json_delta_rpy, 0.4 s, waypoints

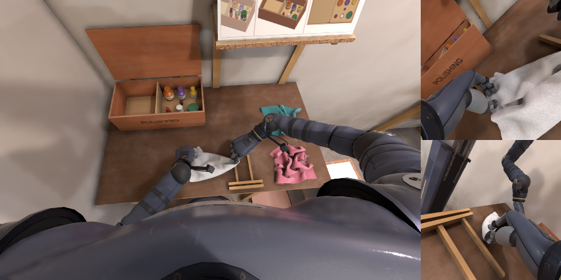R 330 -140 52, -16 30 -94, -44 83 34, 0, tips 18 50 124, 27 54 127, 5 39 118, -10 42 56, -22 41 51. L 361 58 17, 3 0 -100, -100 6 -3, 14, tips 15 -32 125, 24 -60 126, 6 -60 126, -10 -40 66, -22 -39 60. Base. Head -6 66. Camera 109 -6 781, 41 -4 -91, -10 -100 0

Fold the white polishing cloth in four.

{"right": {"position": {"x": 0.1, "y": 0.0, "z": -0.2}, "rotation": {"roll": 0.7, "pitch": 0.3, "yaw": 0.3}, "thumb": {"thumb_x": 4.5, "thumb_y": 42.7, "thumb_z": -28.6}, "index": {"index_x": -10.5, "index_y": -27.6, "index_z": -13.7}, "middle": {"middle_x": -0.7, "middle_y": -8.5, "middle_z": -6.6}, "ring": {"ring_x": -0.1, "ring_y": 0.2, "ring_z": -0.2}, "little": {"little_x": 0.5, "little_y": -0.2, "little_z": 0.2}}, "left": {"position": {"x": 0.0, "y": 0.3, "z": -1.7}, "rotation": {"roll": 0.1, "pitch": -0.1, "yaw": 0.0}, "grip": 0.00, "thumb": {"thumb_x": 0.8, "thumb_y": -10.0, "thumb_z": -0.6}, "index": {"index_x": 0.2, "index_y": 10.2, "index_z": -0.7}, "middle": {"middle_x": 0.0, "middle_y": 8.6, "middle_z": -0.7}, "ring": {"ring_x": 0.2, "ring_y": -0.1, "ring_z": -0.1}, "little": {"little_x": 0.2, "little_y": 0.0, "little_z": 0.1}}, "head": {"pan": 0.0, "tilt": -0.2}}
